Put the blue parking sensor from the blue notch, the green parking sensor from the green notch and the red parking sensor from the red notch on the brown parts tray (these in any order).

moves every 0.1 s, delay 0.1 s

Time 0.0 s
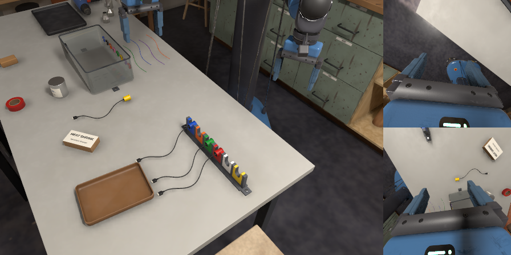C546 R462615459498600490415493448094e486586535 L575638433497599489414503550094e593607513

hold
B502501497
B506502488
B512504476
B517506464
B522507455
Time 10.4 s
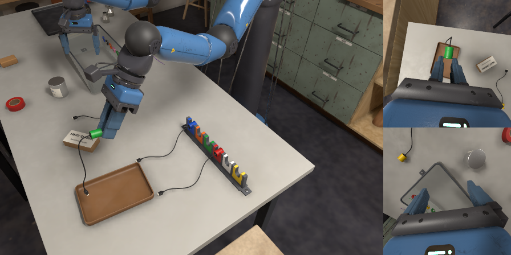C546 R401646486494600493401493493094e457617544 L449628370457582462445510583021e520613449

hold
hold
hold
hold
hold
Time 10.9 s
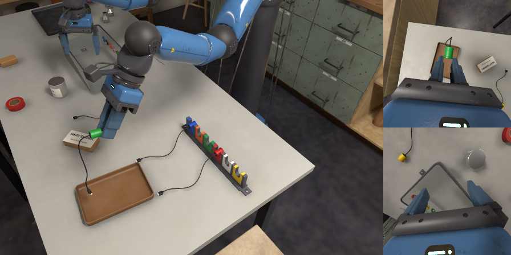C546 R401646486494600493401493493094e457617544 L449627370457582462445510583021e520612449

hold
hold
hold
hold
hold
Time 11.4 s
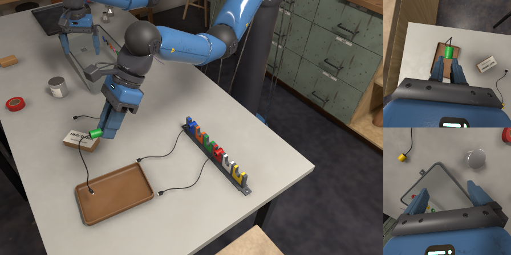C546 R401646486494600493401493493094e457617544 L449627370457582462445510583021e520613449

hold
hold
hold
hold
hold
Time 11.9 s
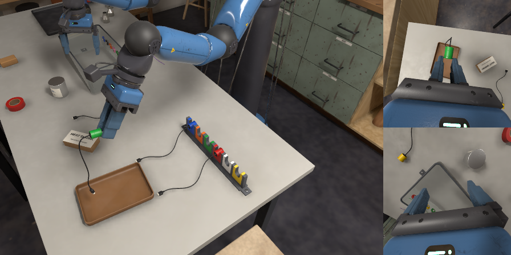C546 R401646486494600493401493493094e457617544 L449627370457582462445510583021e520613449

hold
hold
hold
hold
L501509502501500500500
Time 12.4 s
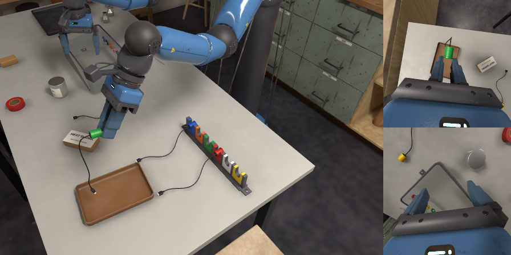C546 R401646486494600493401493493094e457617544 L449627370457582462445510583021e520613449

L502519504502500499500
L508528507503501498500
L515534510504502497500
L520539509505502497500
L521541506505502497500
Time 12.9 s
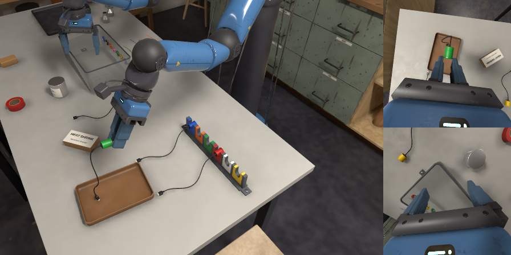C546 R401646486494600493401493493094e457617544 L453641374460585467447507584021e523617452

L512546499505502497500
L502549492505502497500
L498549490505502496500
L497547491505502497500
L498539496504502498500
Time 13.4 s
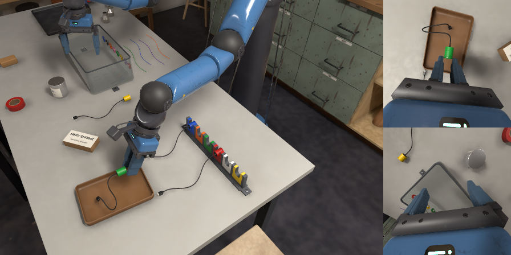C546 R401646486494600492401493493094e457617544 L457668371464591478450502587021e526617450

L500528499502502498500
L501518500501501499500
L501511501
L501505501
L500501500
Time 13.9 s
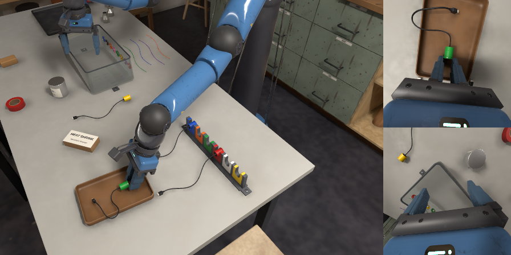C546 R402646486494600492401493493094e457617544 L457681371466592482452500588021e523611445

hold
hold
hold
hold
hold
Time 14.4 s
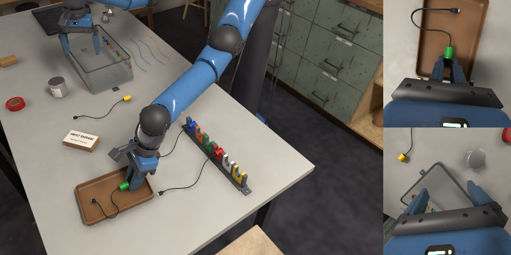C546 R401646486494600493401493493094e457617544 L457681371466592482452500588021e523611445

hold
hold
hold
L500499501
hold
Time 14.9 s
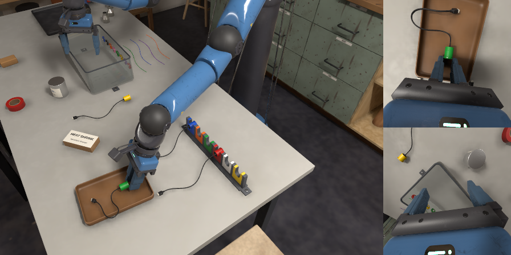C546 R401646486494600493401493493094e457617544 L457680371466592482452500588021e523611445

hold
L500500500
hold
hold
L500499500500500500510
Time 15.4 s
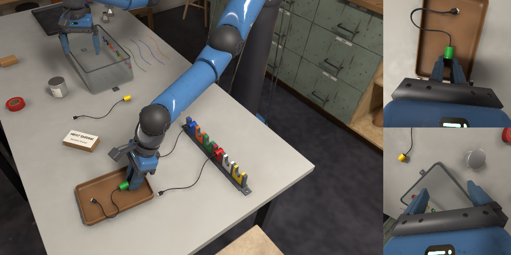C546 R401646486494600493401493493094e457617544 L457681371466592482452500588021e523611445

L500499500500500500509
hold
hold
hold
L501492501499500500500
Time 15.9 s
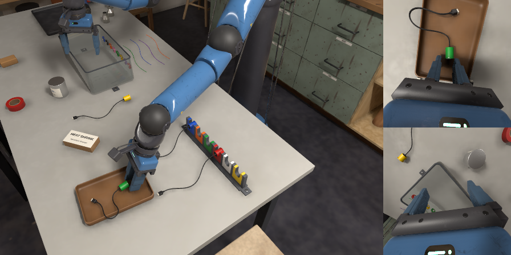C546 R401646486494600493401493493094e457617544 L457680371466592482452500588030e523611445

L502482501499499499500
L505469502498499498500
L509457503497499498506
L521461508496498498500
L536471514496498498500
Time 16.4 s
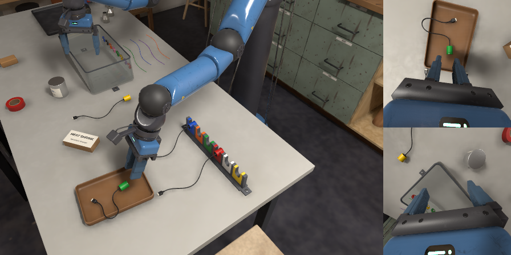C546 R401646486494600493401493493094e457617544 L462663372469592476450506587030e527619451

L547484518497498498500
L551494519497498497500
L552500520497498497500
L552501520497498498500
L552501520497498498500
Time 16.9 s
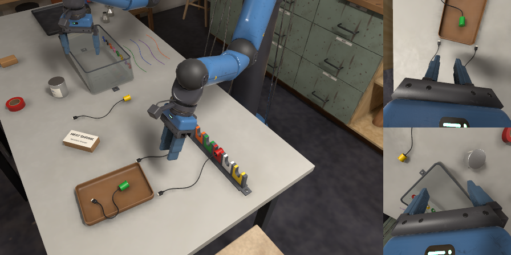C546 R402646486494600493401493493094e457617544 L486659382473591469448513584036e539631463

L553501521497498497500
L553501521497499497500
L552501520497499497500
L550505519496498497500
L547511518496498498500
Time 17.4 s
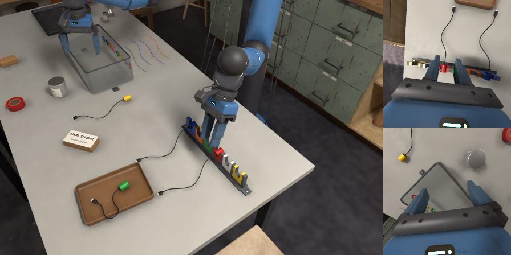C546 R402646486494600493401493493094e457617544 L514659393478590462446521582036e554640480

L535517514497498498500
L519521508498499498500
L507516504
L502507501
hold
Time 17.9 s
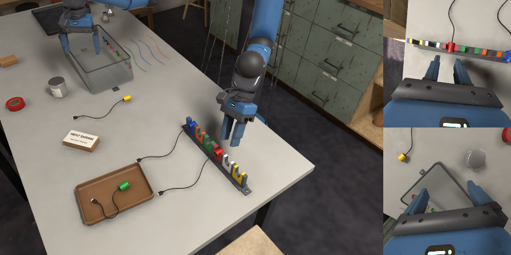C546 R401646486494600493401493493094e457617544 L527667399481589458445525580036e561643494

hold
L498504499
L496509497
L494511495
L494512495
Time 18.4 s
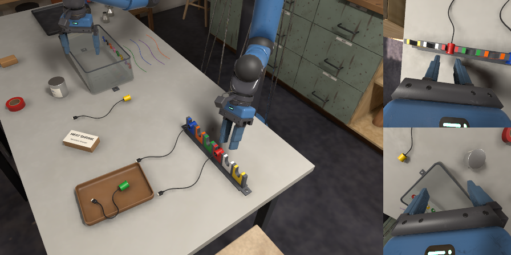C546 R402646486494600492401493493094e457617544 L526670398481589458445525580036e561643494

L495510496
L497507498
hold
hold
L500499500500500500476
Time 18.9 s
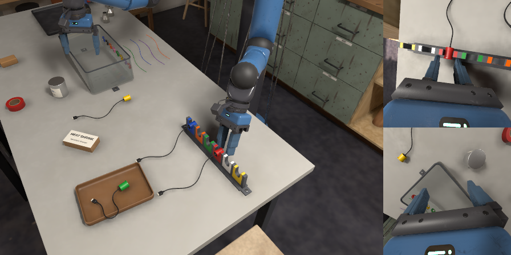C546 R401646486494600493401493493094e457617544 L524674396481589458445525580036e561643493

hold
L500500500
hold
hold
hold
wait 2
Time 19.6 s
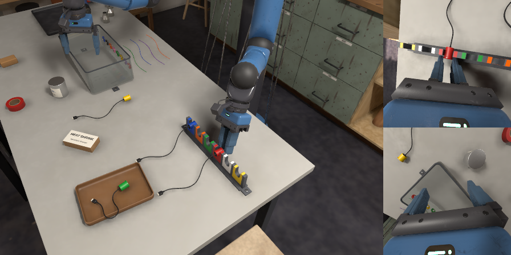C546 R402646486494600493401493493094e457617544 L524674396481589459445525580021e561643493

L500492500
L500483500
L499474500
L497467498
L486463493499500501500
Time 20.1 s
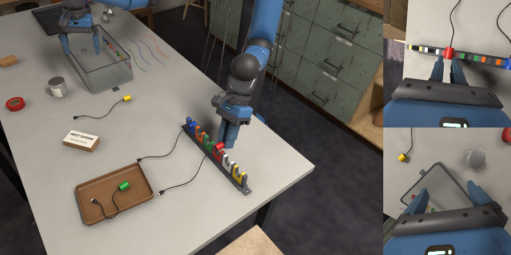C546 R402646486494600493401493493094e457617544 L524665396481589458445525579021e560643491

L475463487498500503500
L469463484498500503500
L468463483498500503500
L468463483498500503500
L468463483498500504500
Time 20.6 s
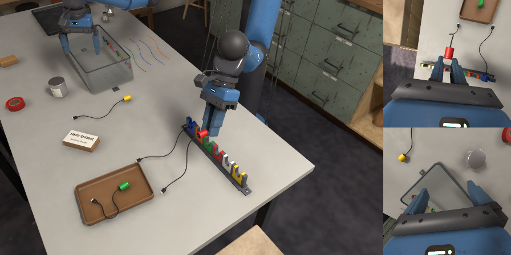C546 R401646486494600493401493493094e457617544 L509645388477586455444526578021e552639476

L467464483498500504500
L464467484498500504500
L459474485499501504500
L455481487500501504500
L452489489501501505500
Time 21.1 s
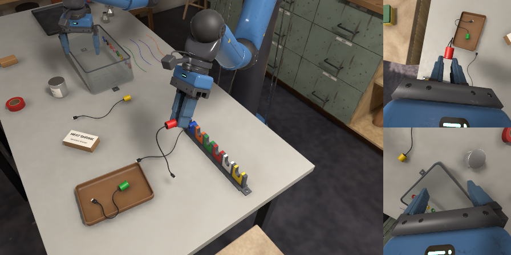C546 R402646486494600493401493493094e457617544 L489628379471584453442523578021e540630461

L450497490502502505500
L451500491502502505500
L454501493502502505500
L459502494502502504500
L464501494502501504500
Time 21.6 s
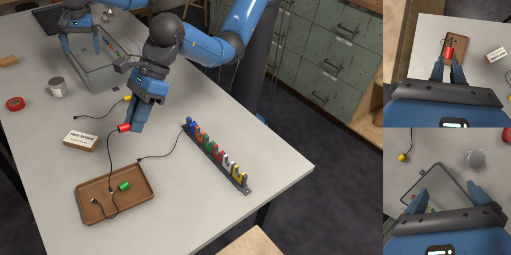C546 R401646486494600493401493493094e457617544 L462627374463583458443515581021e527620453

L471501495501501503500
L477501497501501502500
L484501498501501502500
L490500498
L495500499500500501500
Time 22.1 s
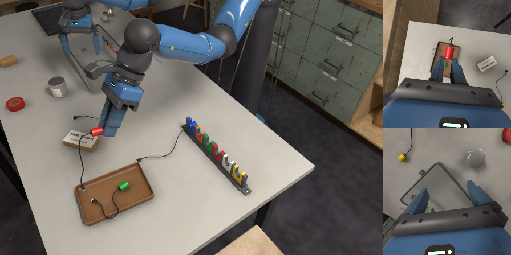C546 R401646486494600493401493493094e457617544 L449627371459582461444511582021e520613450

hold
hold
hold
hold
hold
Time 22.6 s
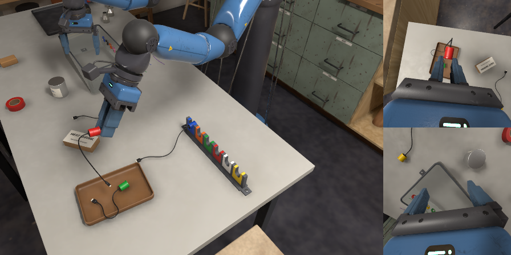C546 R401646486494600493401493493094e457617544 L448627371458582461444511582021e520613450

hold
hold
hold
hold
hold
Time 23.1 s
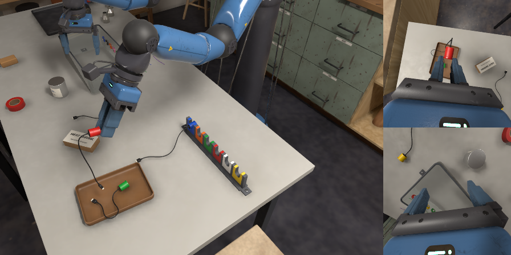C546 R401646486494600493401493493094e457617544 L448627371458582461444511582021e520613450

hold
hold
hold
hold
hold
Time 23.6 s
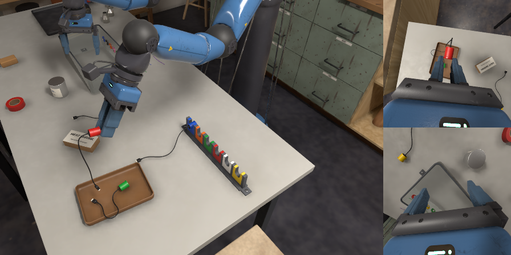C546 R401646486494600493401493493094e457617544 L448627371458582461444511582021e520613450

hold
hold
hold
hold
hold
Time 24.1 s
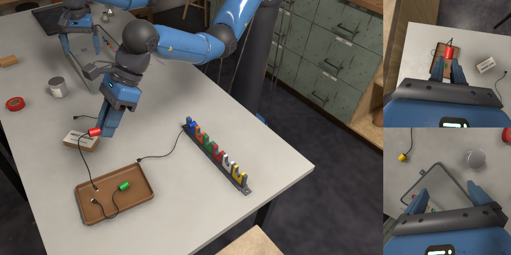C546 R401646486494600493401493493094e457617544 L448627371458582461444511582021e520613450

hold
hold
hold
hold
L502509501501500499500
L505519502502501499500
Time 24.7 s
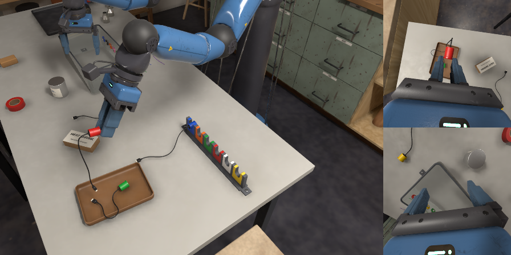C546 R401646486494600493401493493094e457617544 L448628371458582461444511582021e520613450

L512528504503502498500
L519535505504502498500
L524540504505502497500
L525541501505502497500
L519544493505502497500
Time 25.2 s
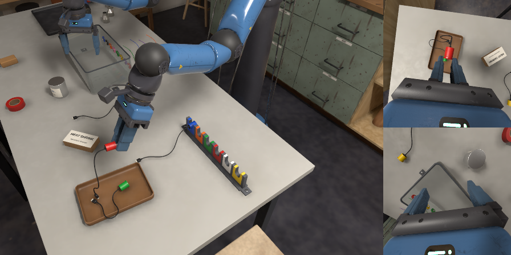C546 R401646486494600493401493493094e457617544 L455644373460586468447507584021e525618452

L512547486505503497500
L508548484505503497500
L506546486505502497500
L504539492504502497500
L502530498502501498500
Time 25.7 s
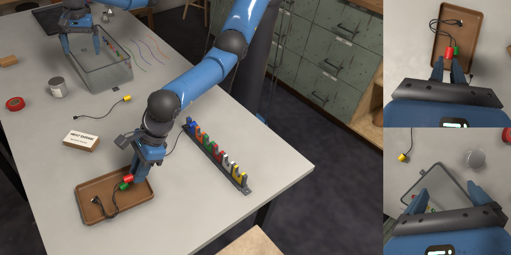C546 R401646486494600493401493493094e457617544 L462670367464591479451501587021e527615446

L501519501501501499500
L500511501
L500505500
L500501500
hold
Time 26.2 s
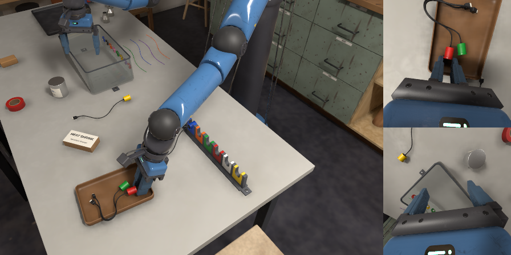C546 R401646486494600492401493493094e457617544 L463680366466592481452500588021e526611443

hold
hold
hold
hold
hold
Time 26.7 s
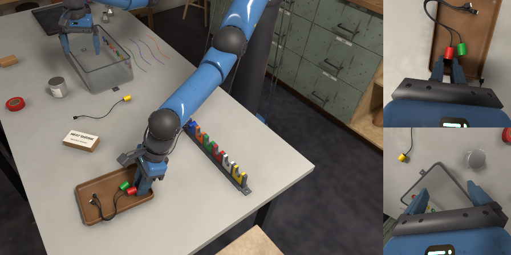C546 R401646486494600493401493493094e457617544 L463680366466592481452500588021e526611443

L500500500
hold
hold
hold
hold
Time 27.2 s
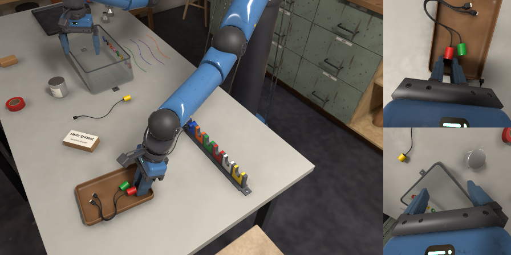C546 R401646486494600493401493493094e457617544 L463681366466592481452500588021e526611443

hold
L500500500500500500510
L500500500500500500509
hold
hold
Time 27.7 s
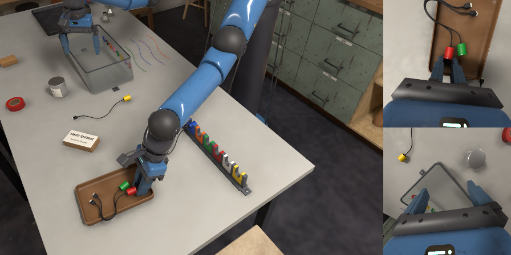C546 R401646486494600493401493493094e457617544 L463681366466592481452500588021e526611443

hold
L501499501
L501495501
L501488500500499500500
L502478501499499500500
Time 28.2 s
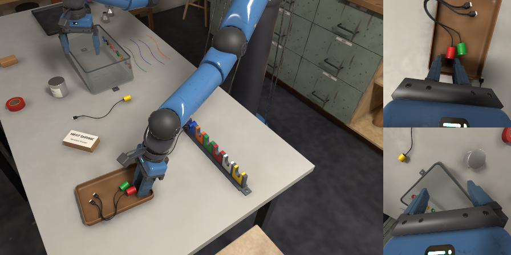C546 R401646486494600493401493493094e457617544 L463679366466592481452500588030e526612444

L504467503499499500500
L508462508498499500506
L515464518498498499500
L521473529498498499500
L526486536498498500500
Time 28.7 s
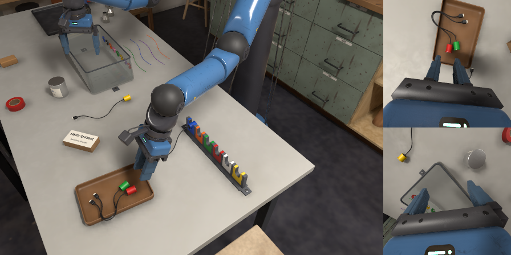C546 R401646486494600493401493493094e457617544 L467663370467592478450503587036e530619450

L529497540498498500500
L529500541499499499500
L529501541499499499500
L529501540499499499500
L529501541498498499500
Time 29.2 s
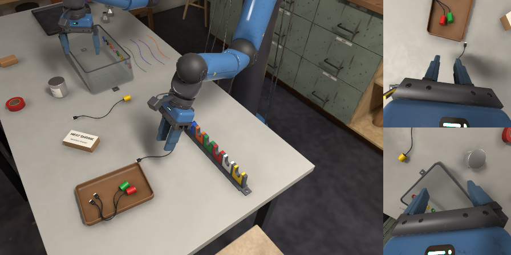C546 R402646486494600493401493493094e457617544 L482659392468591473448507585036e542635469

L529500541
L529500541499499500500
L529500540498498500500
L528504539
L526511536499499499500
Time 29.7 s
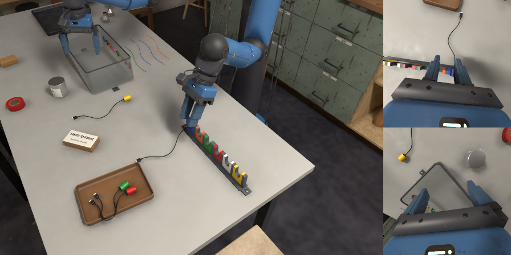C546 R401646486494600493401493493094e457617544 L498659414469590468445510583036e557643491

L521517528499499499500
L514520516499499499500
L507517506499499499500
L502509502
hold
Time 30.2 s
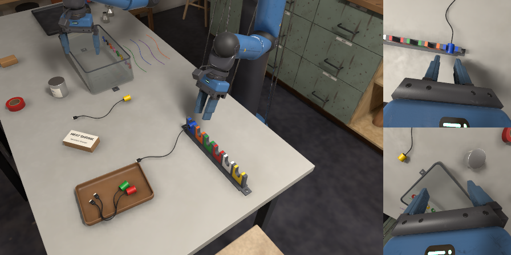C546 R402646486494600492401493493094e457617544 L508667426471589466443513581036e568643507

hold
hold
L498504499
L496510497
L494512496
